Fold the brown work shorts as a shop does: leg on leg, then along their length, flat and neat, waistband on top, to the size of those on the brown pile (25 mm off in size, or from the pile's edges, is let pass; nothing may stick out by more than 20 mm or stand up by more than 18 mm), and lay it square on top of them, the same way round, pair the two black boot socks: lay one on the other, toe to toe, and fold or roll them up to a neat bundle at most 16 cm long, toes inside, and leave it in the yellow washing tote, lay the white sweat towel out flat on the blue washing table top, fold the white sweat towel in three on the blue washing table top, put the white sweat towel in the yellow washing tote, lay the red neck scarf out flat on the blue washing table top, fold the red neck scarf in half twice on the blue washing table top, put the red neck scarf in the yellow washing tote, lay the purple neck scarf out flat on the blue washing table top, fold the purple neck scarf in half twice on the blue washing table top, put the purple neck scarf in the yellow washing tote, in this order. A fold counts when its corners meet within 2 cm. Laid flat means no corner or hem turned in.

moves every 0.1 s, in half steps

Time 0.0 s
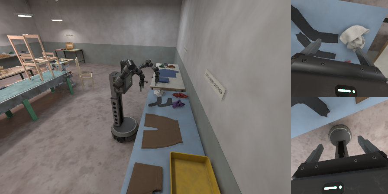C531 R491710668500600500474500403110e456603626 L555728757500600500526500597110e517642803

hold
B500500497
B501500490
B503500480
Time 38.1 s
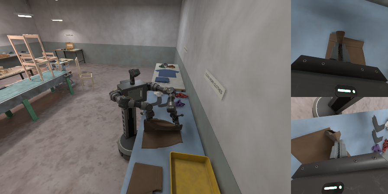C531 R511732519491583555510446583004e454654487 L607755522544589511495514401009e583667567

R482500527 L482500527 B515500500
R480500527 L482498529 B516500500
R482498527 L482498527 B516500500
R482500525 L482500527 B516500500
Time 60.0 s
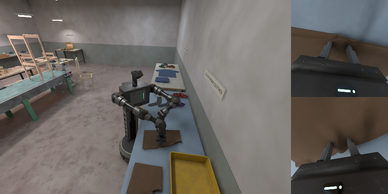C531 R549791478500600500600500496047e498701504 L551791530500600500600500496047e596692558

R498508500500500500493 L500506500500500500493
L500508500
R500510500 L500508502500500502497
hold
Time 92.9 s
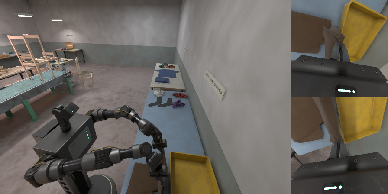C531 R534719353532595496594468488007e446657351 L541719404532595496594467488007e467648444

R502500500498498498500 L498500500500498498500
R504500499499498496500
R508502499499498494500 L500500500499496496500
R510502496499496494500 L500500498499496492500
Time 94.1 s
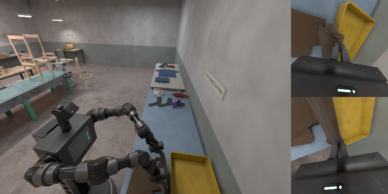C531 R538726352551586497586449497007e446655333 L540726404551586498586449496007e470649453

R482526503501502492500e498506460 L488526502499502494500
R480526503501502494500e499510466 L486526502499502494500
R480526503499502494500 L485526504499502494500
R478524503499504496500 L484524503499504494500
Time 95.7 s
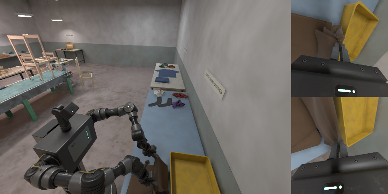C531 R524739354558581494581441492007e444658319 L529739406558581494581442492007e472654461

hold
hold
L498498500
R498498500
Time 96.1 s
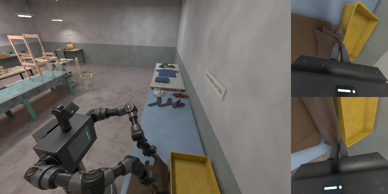C531 R524739354558581494581441492007e444658319 L529739406559581494580441492007e472654462

hold
L498496500
hold
L498498502
hold
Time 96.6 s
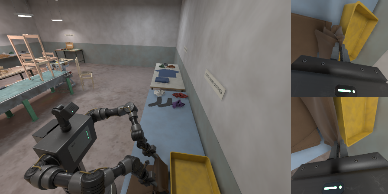C531 R524739354559581494581441492007e444658319 L529739406559581494580441492007e472654462

hold
hold
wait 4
R498500500 L498500500
R496502501 L496500501
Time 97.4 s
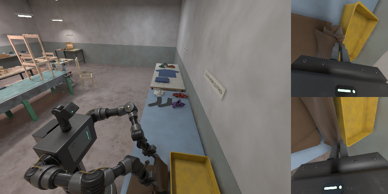C531 R524739354559581494581441492007e444658319 L529739406559581494580441492007e472654462

R494504501500502498500 L494504501
R492506501 L492506501500502498500
R488510502 L490510502499502496500
R486512502499500496500 L488512502
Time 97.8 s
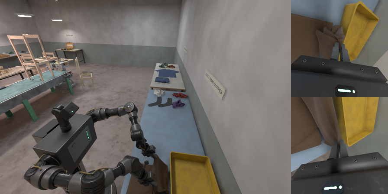C531 R523741355559580493580441492007e444659318 L528741407560580494580440492007e473654462

R482516503 L484516503499500496500
R478518503499502494500 L482518503499500496500
R476518504 L480520503499502494500
R476520504499502496500 L479520505
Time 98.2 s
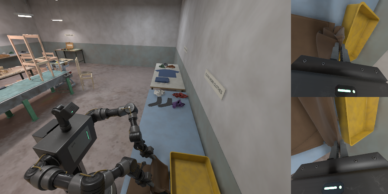C531 R519744355562578493578438491007e444660317 L524745407562578493578438492007e473656463

R476520504499502496500 L477520506499502496500
R474520504499502496500e499506496 L476518504499500496500
R472520502499500496500e499504496 L474518504501500496500
R472518502499500496500e499504496 L474518504501500496500
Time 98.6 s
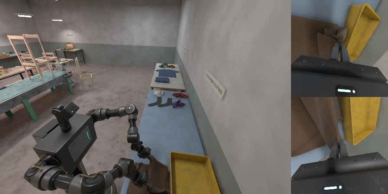C531 R513749356564577492576436491007e444662316 L519749408564577492576436491007e474659463

R472518502499500496500 L474518504499500496500
R474518504499502496500 L474518504499502496500
R474520504499502496500 L475518506499502496500
R475520506 L475520506499500496500e501506492
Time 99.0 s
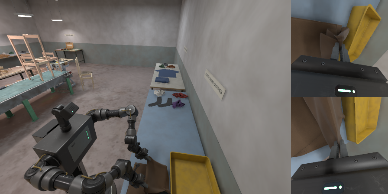C531 R508753357566575491574434491007e444664316 L514753409566575491574434491007e474661462

R474520504499500496500 L474520504
R474520504 L474520502499500496500
R474520504499500496500 L476520504
R476520504499500496500 L477522506499500496500e505530493
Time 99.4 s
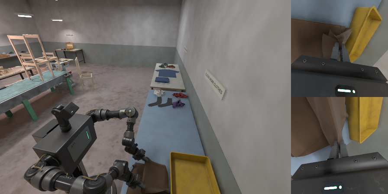C531 R503757358567573491573432491007e445667316 L509757410567574491573432491007e475663460

R474522504499500496500 L477522506501500496500e506538499
R476522504 L474522504499500496500e505536493
R476522504499500496500 L476520504499500496500
R476522504 L476520504499500496500
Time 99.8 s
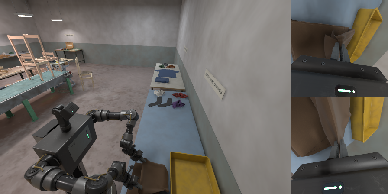C531 R498762359569572491571430491007e446671317 L504762411569572491571430491007e476670459

R476522504499500496500 L476522504
R478518503 L478520503499500496500
R480518503500500498500e504512512 L480518503e498510474
R484516503500500498500e504508512 L482516503e496502472
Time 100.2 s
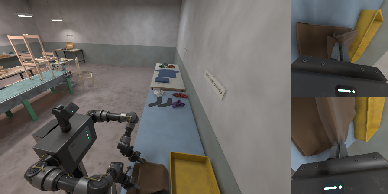C531 R494766360570571491570429491007e446674319 L500766411570570491570429491007e475674455

R488512502 L488510502502500498500
R490508502500500498500 L490508502
R494506501 L492506501
R496504501 L496504503500500498500
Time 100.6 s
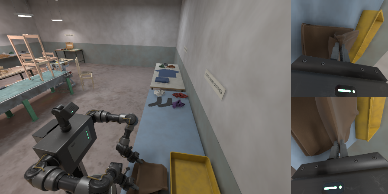C531 R492768360571570491569428491007e447676320 L498768411571570491569428491007e475675452

hold
hold
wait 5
R498500500 L500500500
R496502501 L498502500
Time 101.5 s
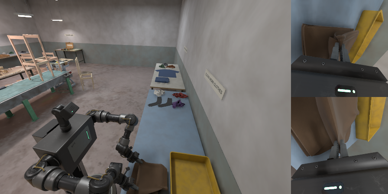C531 R491769360571570491569428491007e447676320 L498768412572569491569428491007e475675451

R494504501500500498500 L494504503
R492506501 L490506504
R488508502 L488510502500500498500
R484512503500500498500e500526498 L484512503
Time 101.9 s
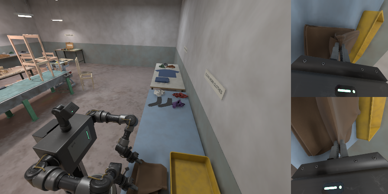C531 R490770360572569491569428491007e447678321 L496770412572569491568428491007e475677450

R482514503e497532496 L480514503
R482516501499500496500e500534498 L480516503500500498500
R480516503e501530504 L480518503e493516469
R478520503e502528512 L480520503499498496500e490514461
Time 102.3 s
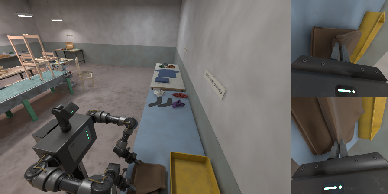C531 R486773361573568491567427492007e447684320 L492773413572568490568427491007e474680446

R478520503500502498500 L480518503e489514455
R480520503 L478520503e489514457
R480520503500500498500 L480520503502500498500e487514457
R480520503 L480520503e485514460
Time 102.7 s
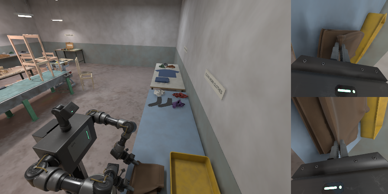C531 R482778362573567491567426491007e447689323 L488778413574567491567426492007e471683437

R484518503 L482516503e486512464
R484516503 L484516503e489510469
R488512502e503512516 L488512504e493508481
R492508501e503502518 L492508503e494506489
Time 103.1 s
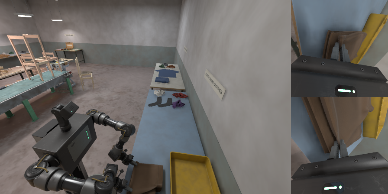C531 R479781362574567491566426491007e447692325 L485781414574567491566425492007e469685431

R492508501e502502514 L492508501
R496504501 L494504501
hold
R498502500
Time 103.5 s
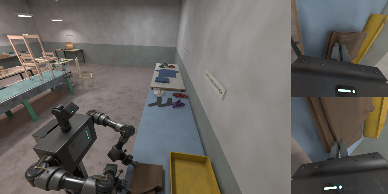C531 R478782362574567491566425491007e448693327 L485781414574566491566425492008e468687430

hold
hold
R498500500
R500498500500500502505 L498500500500500502505
R502496500 L500496500
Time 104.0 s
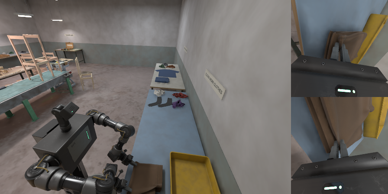C531 R478782362574567491566425492007e448692327 L485781414574566491566425492008e468686430

R504492499500500502519 L502494500501500504519
R502488500501500504500 L502488500501500506500
R498486500 L494488501499500506503
R488486502501500504500 L488486502499500504500
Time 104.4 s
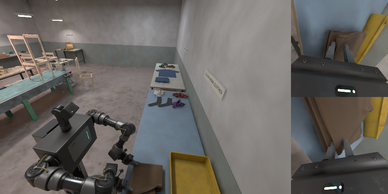C531 R478780362572568491568427491026e448690326 L485779414572568491568427491027e469683432

R479488505501500506500 L478490503501500504500
R475490506501500506500e503484520 L474490504501500506500e495484481
R472492504501500506503e503480530 L472490504501500506500e492476477
R472490504499500506500e505476530 L472490504501500508500e488478478
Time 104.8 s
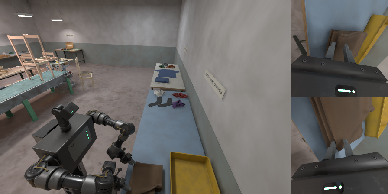C531 R473777363570571491570430491026e449687329 L480777415570571491570430491027e468680429

R472490504499500508500e504472526 L473492506501500508500e489478483
R474486504502500510500e503466516 L474488504502500510500e497472492
R476484504502500512500e504462510 L476484504502500512500
R484482501500502514500e499460496 L485482504502500514500
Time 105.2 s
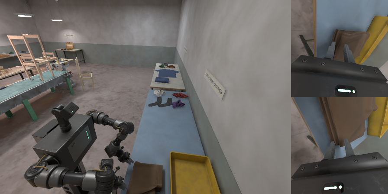C531 R468775364565576492575435490029e449680333 L475775416565576492575435491027e467674428

R492480501501502518500e497454480 L492480503503500518500
R498476500503500518500e494456464 L498476500503500518500
R496478501503500520500e491462459 L496476501501500518500e522472575
R496474501503500518500 L496474499501500518500e517472570
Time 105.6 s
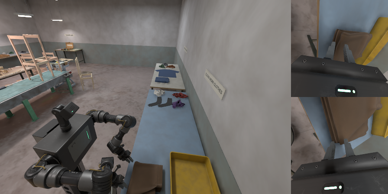C531 R467770364555583492583445489029e448672327 L473770416555583493582444490027e471667440

R498474502503500516500 L498474500503500516500
R498478502502498512500 L498478500502500512500
R498480500502500510500 L498482500500500510500
R498484498501500508500 L498484498499500508500
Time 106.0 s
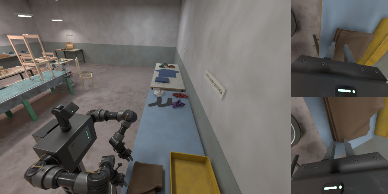C531 R466765364547588494587453489029e446666322 L473766416547588494587453489027e473661449

R500488500501500508500 L500486500501500508500
R500492500
L500496500500500502500
R498498500
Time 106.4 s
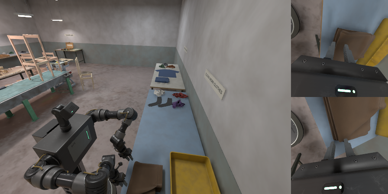C531 R466764364544590494589456488029e446664321 L473764416544590494589456489027e473659452

L500498500
hold
hold
hold
